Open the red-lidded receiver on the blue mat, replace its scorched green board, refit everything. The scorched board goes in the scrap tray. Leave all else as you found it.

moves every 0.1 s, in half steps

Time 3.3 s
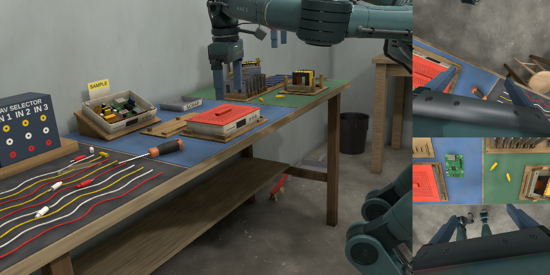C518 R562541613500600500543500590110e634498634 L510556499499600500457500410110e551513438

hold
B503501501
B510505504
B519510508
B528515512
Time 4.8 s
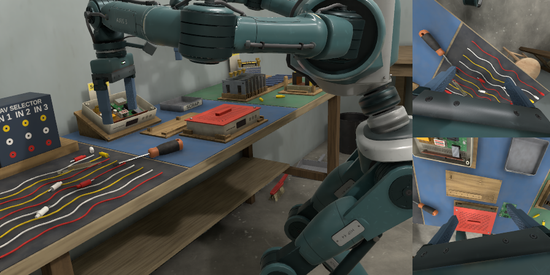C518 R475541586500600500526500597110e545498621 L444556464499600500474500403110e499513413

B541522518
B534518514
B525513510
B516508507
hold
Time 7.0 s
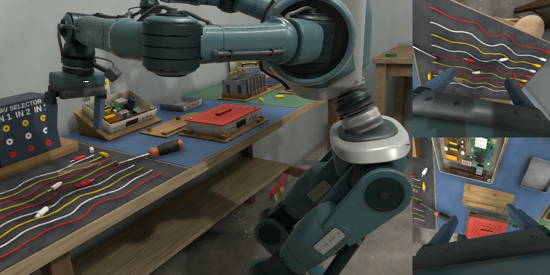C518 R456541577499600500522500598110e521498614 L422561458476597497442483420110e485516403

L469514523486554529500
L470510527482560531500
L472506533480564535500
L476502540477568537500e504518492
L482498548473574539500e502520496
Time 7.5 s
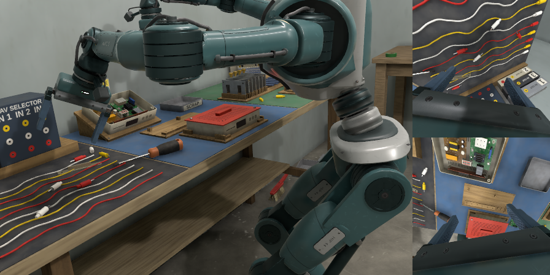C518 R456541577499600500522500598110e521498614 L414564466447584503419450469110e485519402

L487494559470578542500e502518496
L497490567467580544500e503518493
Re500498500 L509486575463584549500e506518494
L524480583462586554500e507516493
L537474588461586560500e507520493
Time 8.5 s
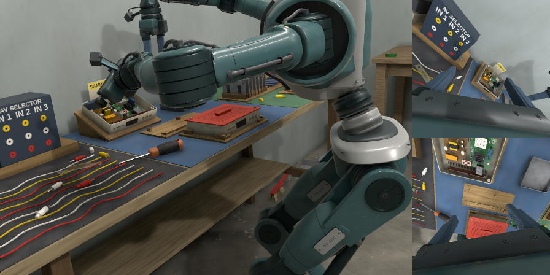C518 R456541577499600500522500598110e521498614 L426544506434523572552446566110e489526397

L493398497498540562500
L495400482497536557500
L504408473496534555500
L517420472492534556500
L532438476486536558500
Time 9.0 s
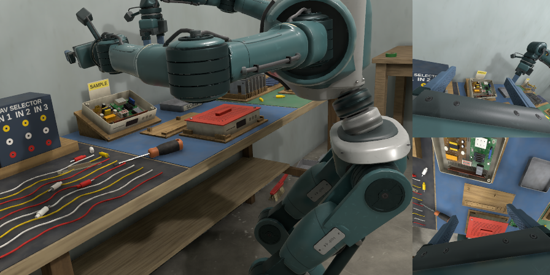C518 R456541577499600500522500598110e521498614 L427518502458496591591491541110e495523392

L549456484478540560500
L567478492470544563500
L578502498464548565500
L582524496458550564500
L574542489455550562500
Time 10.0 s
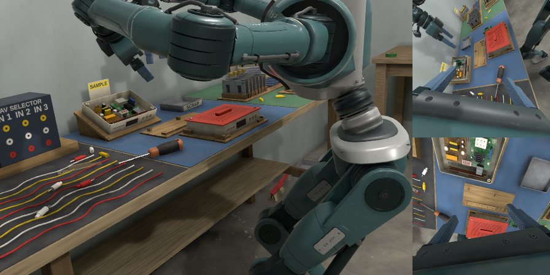C518 R456541577499600500522500598110e521498614 L457530488517562577539567437110e496515391

L498538429450530533500
L493530425454524528500
L491522425456520524500
L487514427456518520500
L485506431459514518500
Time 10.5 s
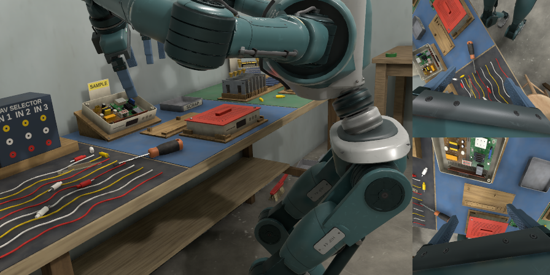C518 R456541577499600500522500598110e521498614 L455538467510592538507538408110e496511392

L487500437464512514500
L490496442468510509500e496494505
L490492449472506509500e494498506
L492492455476504507500
L494492463480504506500
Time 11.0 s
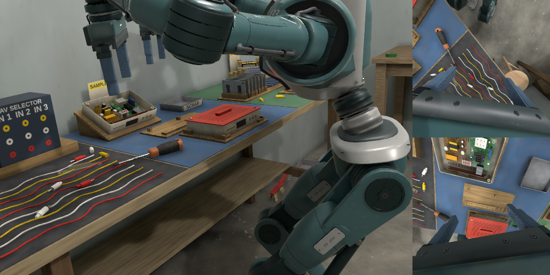C518 R456541577499600500522500598110e521498614 L452536452503600510497510401110e495509393

L497492473483502504500
L498494479488500503500
L499496488494500502500
hold
L499500498
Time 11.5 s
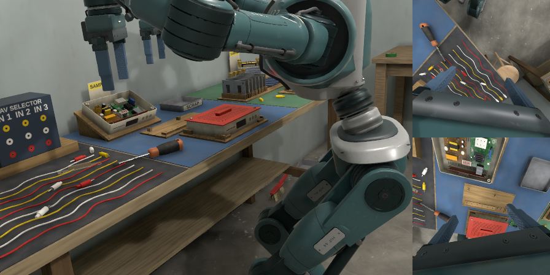C518 R456541577499600500522500598110e521498614 L452535447500600500496500400110e495508393

hold
hold
R500510478500494500495
R499522452500486500485
R499534431500478500500
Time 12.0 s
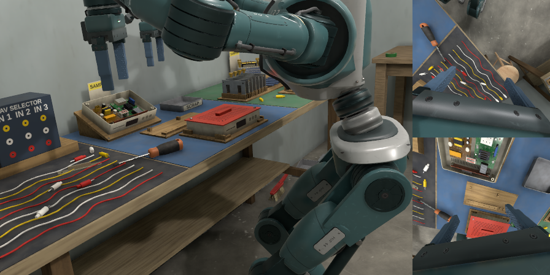C518 R456543572499600500517500599099e519499612 L452535447500600500496500400110e495508393

R499542416500472500487
R499544409500470500500
R498544407500470500490
R498544407499472498500e462512451
R498542407497472499490
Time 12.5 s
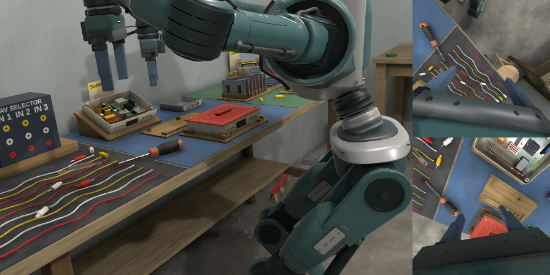C518 R456555548500600501490499599077e508503601 L452535447500600500496500400110e495508393

R499544409498472501500
R498544410500470500490
R497544408500470500500
R499542409500472500491
R500542413498474501500
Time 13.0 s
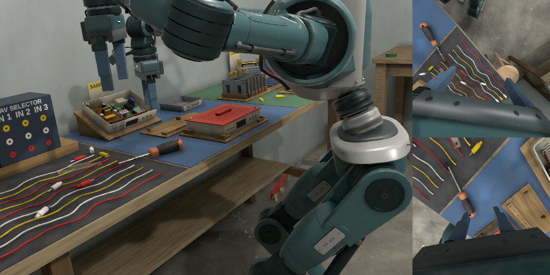C518 R455567522500600501463500593050e499509583 L452535447500600500496500400110e495508393

R498538422498476501496
R499528441500480500500
R499520460500486500500
R498510479
hold
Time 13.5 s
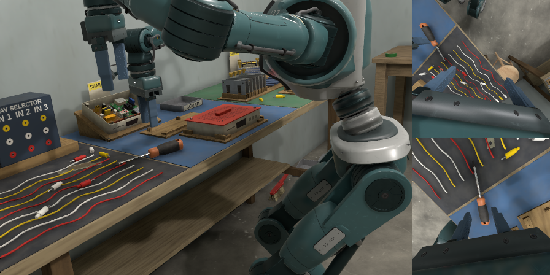C518 R455574508500600500448500586046e495514571 L452535447500600500496500400110e495508393

hold
hold
hold
R501524502
R504550502500504500500
R505566504
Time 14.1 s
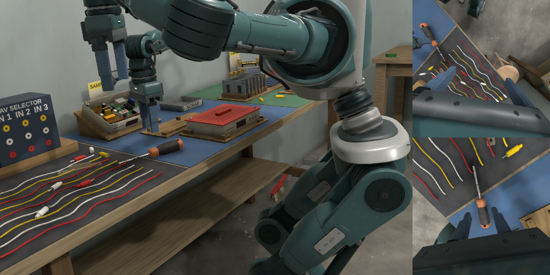C518 R455580508500600500450500586046e495516571 L452535447500600500496501400110e495509393

R505570504498504501500e499530506
R504560502498504501500e499526503
R503546501e499520498
R502538499
R500530500
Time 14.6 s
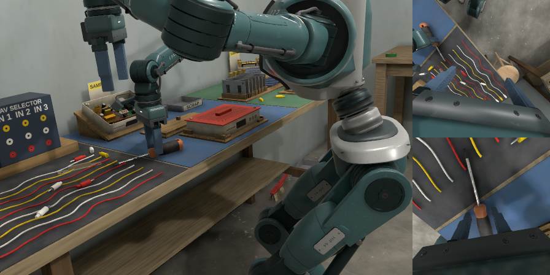C518 R456595509500600500452500588046e495523571 L452535447500600500496500400110e495508393

R500518500
hold
hold
R500498500500500500493
hold
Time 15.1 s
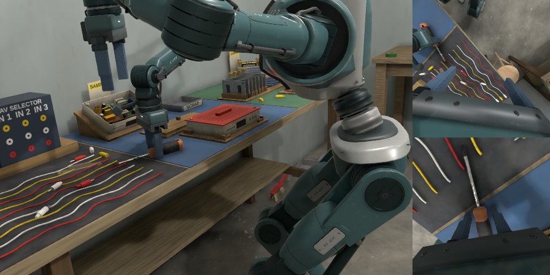C518 R456597509500600500452500588041e495525571 L452535447500600500496501400110e495508393

R500500500500500500493
R500500500500500500493
R500500500500500500493
R500500500500500500493
R500500500500500500493
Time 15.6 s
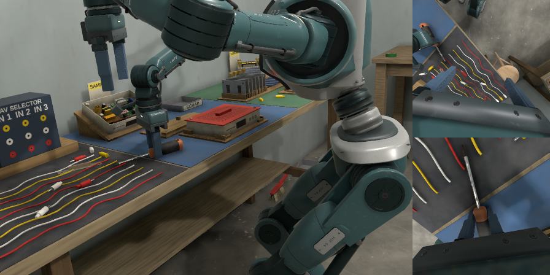C518 R456597509500600500452500588027e495525571 L452535447500600500496500400110e495508393

hold
R500500500500500500493
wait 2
R498474501
R498448501500502500500
R502434503501512497500
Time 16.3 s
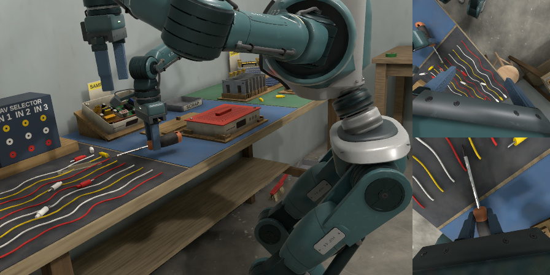C518 R456590509500600500453500588027e495522572 L452535447500600500496500400110e495508393

R506434506502522492500
R506444508501534487500
R508458512500544486500
R509466513501550483500
R509470513501552483500
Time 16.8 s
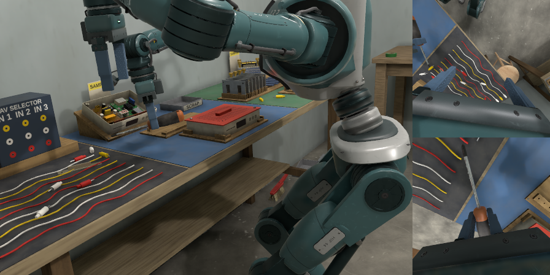C518 R458577512513599498490504599027e496516573 L452535447500600500496500400110e495508393

R509474511501554483500
R508474512502554482500
R509474513501554480500
R509474511499556481500
R508474509494556484500e507492532
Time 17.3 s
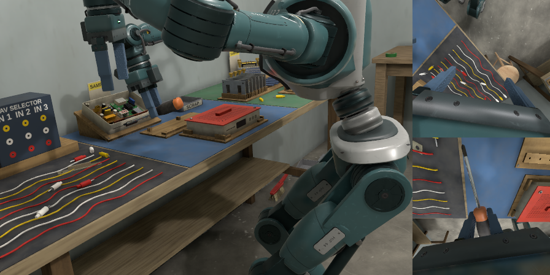C518 R461570515526596487543501590027e496515577 L452535447500600501496501400110e495508393

R507474507489554488500e512488543
R506472508488554489500e517492551
R506472508487554487500
R503472508485556488500
R503474508485556488500 L501498504500502500496
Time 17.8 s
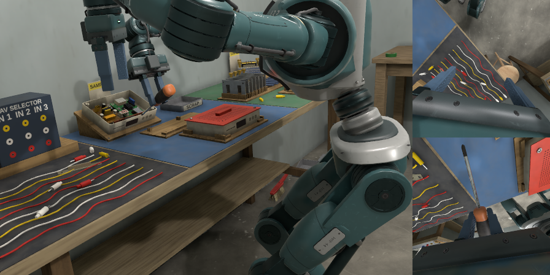C518 R462562517522590462583504556027e501513591 L452535447500600501496501400110e495509393

R503474508487554487500 L501496523503506498500
R501474509488554489500 L499494546511512495489
R499472510486556493500 L498490569517520493500
R499472510483556497500 L499486585521524491493
R498472511483554499500 L501484591522524490500
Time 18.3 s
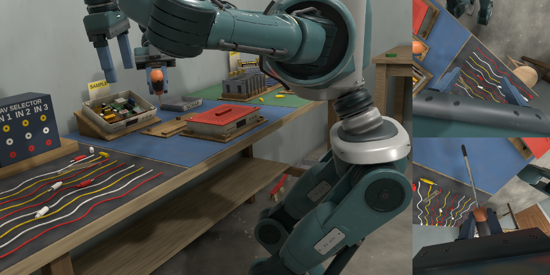C518 R462555519502581442600502506027e510512606 L451532464507599513480515403091e489508400

R496472512483554504500e546476551 L499482592525524491493
R496472512483556504500 L501482591525526491500
R497472514483556504500 L501484591525526491492
R497472514483554504500 L499484589525524491500
R497472514483552504500 L499482589522524490493e473496557
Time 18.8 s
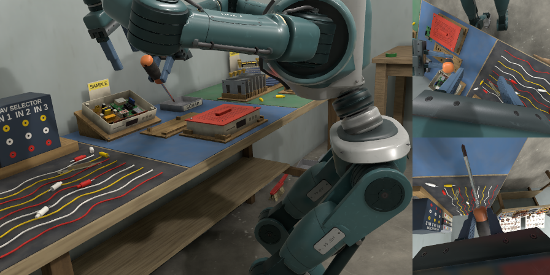C518 R461547523466571438589503455027e522504618 L451527489522592532460538417072e479508414

R496476512488544503500 L501482591522526490500
R498482511489536502500 L501482588523526492493
R497488509491528501500 L501484584523522492500
R499492506496518501500 L501484577521520491500
R499496503497510499500 L501488559517516493500
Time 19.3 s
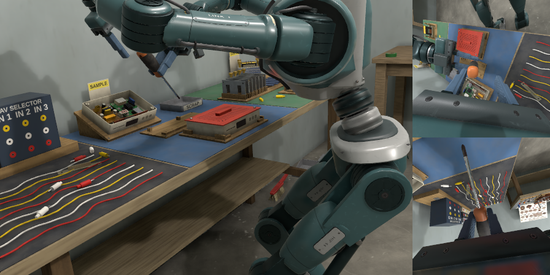C518 R460543525449565444574501433027e528497620 L452522512538582542448557437062e472508432

L501492540512512497500
R500500500500500500500 L499494520506506498500
L500498507502502499497
L500500500
hold
hold
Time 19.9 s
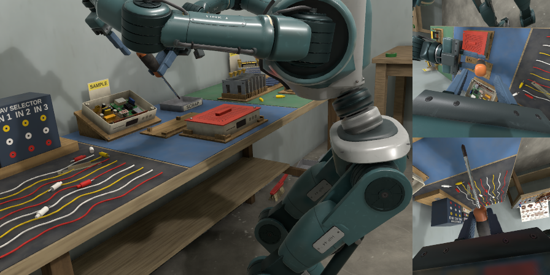C518 R460543526448565444574500432027e528497620 L452521516541580544446560442059e471509438

hold
B499500496
B499500485
B499500470
B500500456
B499500444
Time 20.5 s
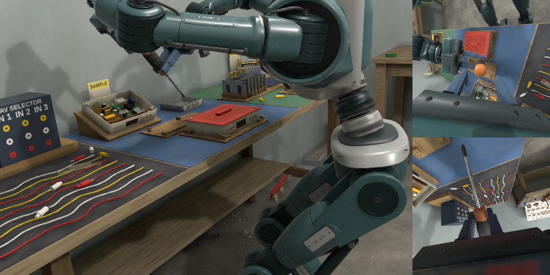C518 R463543535444565449568500426027e539497623 L453522526545580541441560446059e467509446

B499500436
B499500432
B499500431
B498500434
B498500441
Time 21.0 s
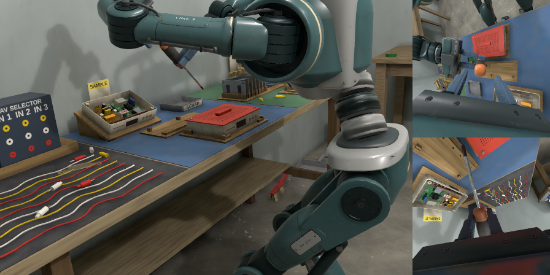C518 R476543561433565464547500412027e571497627 L464522555553580528429560463059e457509475

B499500451
B500500464
B500500479
hold
hold
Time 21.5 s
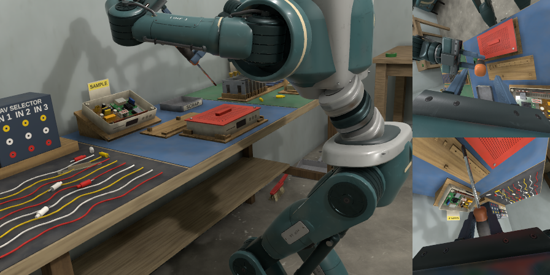C518 R484543572429565473536500407027e586497626 L471522567556580521425560471059e454509488

hold
hold
hold
L511514502
L521528506
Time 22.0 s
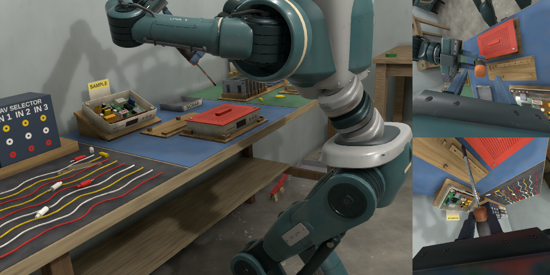C518 R483543572429565473536500407027e586497626 L473524567556580522426560471059e454509488

L527534508
L530536509
L531540511
L528538510
L524532508
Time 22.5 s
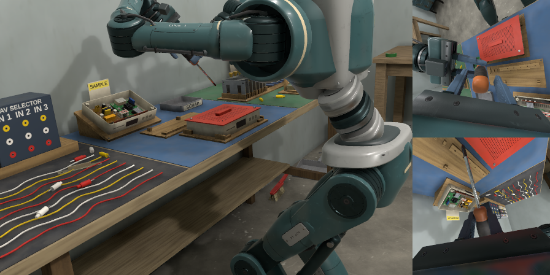C518 R483543572429565473536500407027e586497626 L480534570556580522426560471059e453515487

L521524506
L512514504
hold
hold
L500500500500498500460
L500500500500498500460
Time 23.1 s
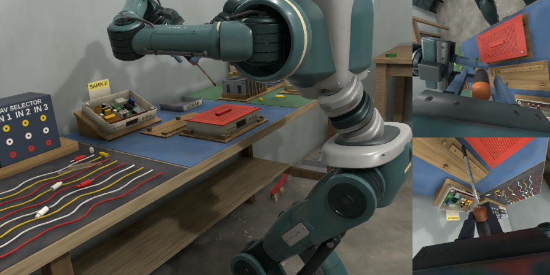C518 R483543572429565473536500407027e586497626 L483536571556580522426560471055e453517487

L499500498500500500460
L500500500500500500460
L500498500500500500463
hold
hold
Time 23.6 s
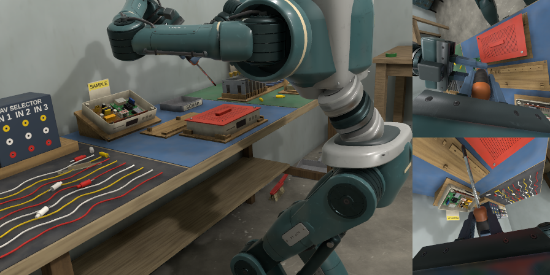C518 R483543572429565473536500407027e586497626 L482536571556580522426560471029e453517487

L500500500
hold
hold
R500500500500500500523
hold
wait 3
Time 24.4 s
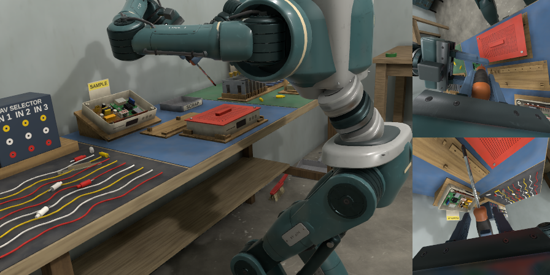C518 R483543572429565473536500407050e586497626 L482536571556580522426560471029e453517487

hold
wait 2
R519484507
R538468513502498499500
R551464519504488495500
R554472519508474490500
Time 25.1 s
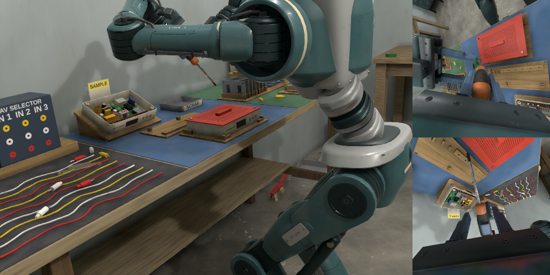C518 R490538574431566471540501408050e594497627 L483536571556580522426560471029e453517487

R543492514512462485500
R532510508512456482500
R525520505515452483500
R523522506518448483500
R523522506518448483500
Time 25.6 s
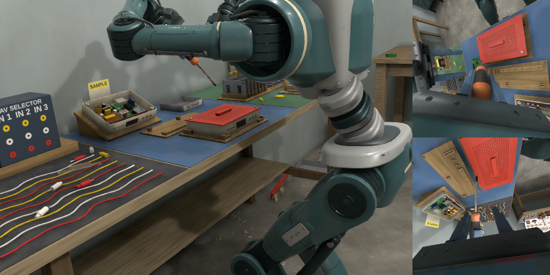C518 R500540577458580457574503433050e593501629 L482536571556580522426560471029e453517487

R523524509521450484500
R521524510523450487500e464492493
R521522510522450490500e466490492
R519522511524450493500e468494492
R517524511525450498497e474496493
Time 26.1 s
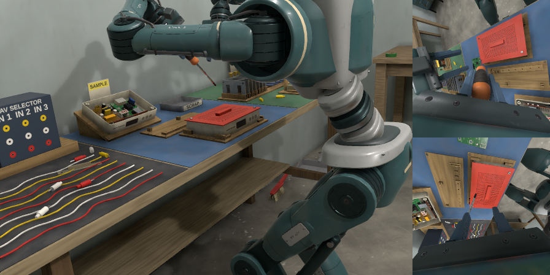C518 R506546580488592463597503475050e583501627 L482536571556580522426560471029e453517487

R509524503522452507500e482498495
R502524496520454516494 L499498498501502502500
R496524486517456525500 L496498491501508509500
R487524480509460532495 L493496478502514518500
R482522473506464537500 L491496468503520527500
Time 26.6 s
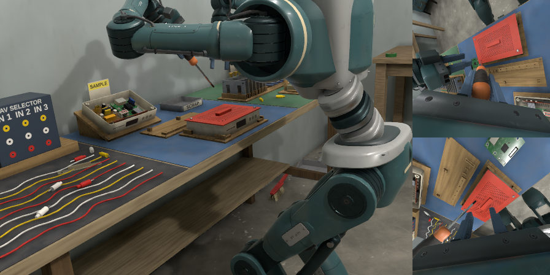C518 R506553578485595474596521519036e581503627 L482536568551583520420555476029e453515487

R480520470503468541494 L486498461502526532500
R479518468501470540500 L486500457499530534500
R479518468501470540495 L488502457497532536500e501472483
R480518470502468539500 L491504458497534536500e501474487
R480516470502470539496 L492508460496534534500e502478492
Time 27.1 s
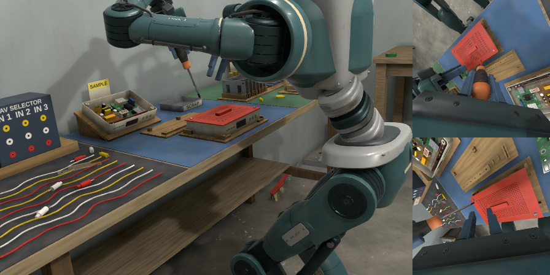C518 R500558570461586468574550544025e585511630 L479536558528595510404529498029e453509482

R482514473502474535500 L495514467494532531500
R487512477500478529500 L501518476493530529500
R492508484499484520500 L512524489492526524500
R493506490501490512500 L518524502493522519500
R497504495500496507500 L512514504495512511500
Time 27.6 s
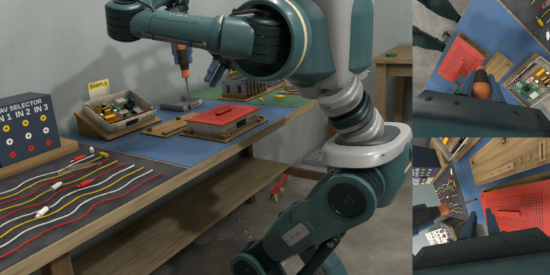C518 R496561564447574459547566559021e587517631 L480542552501600498404501527029e454506485

hold
hold
L500500500
L500502500
L499510498502500499500
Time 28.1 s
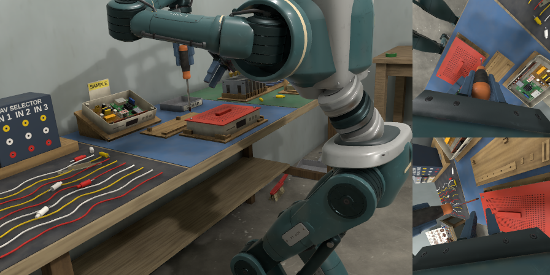C518 R496561564446573459545567559021e587518631 L480543552499600497404500528029e454506486

L501518497
L501522497502502499500
L500522500
L500518500
L500514500
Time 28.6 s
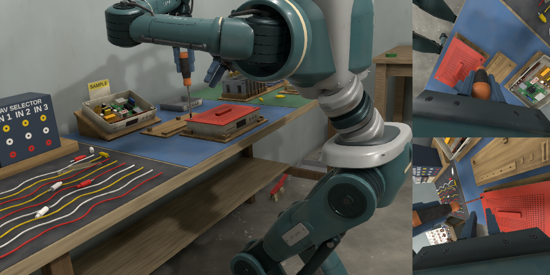C518 R496561564446573459546567559021e587518631 L480548552500600499404500529029e453509484

L500508500
R500500500
hold
hold
L500508500500450500500
L500508500500400500500e500490493
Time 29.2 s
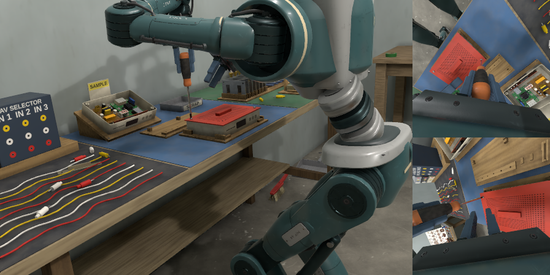C518 R496561564446573459546567559021e587518631 L480548552500600499400500504029e453509484

L503508501500382500500e501484490
L503508501500380500500
L501508502500382500500
L501508502499382498500
L502506503497380499500
